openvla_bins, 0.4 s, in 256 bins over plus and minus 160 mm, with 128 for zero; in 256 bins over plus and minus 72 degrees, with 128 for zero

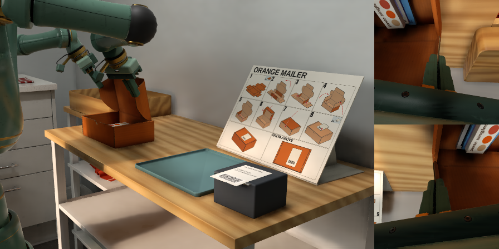R -171 -104 1369, 34 73 59, -83 -6 55, 2. L -326 -148 1559, 48 77 41, -35 -26 90, 2. Base. Camera 375, 0 -98 -22

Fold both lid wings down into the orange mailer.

106 142 132 147 163 127 0 125 146 109 132 99 100 1 128 128 128
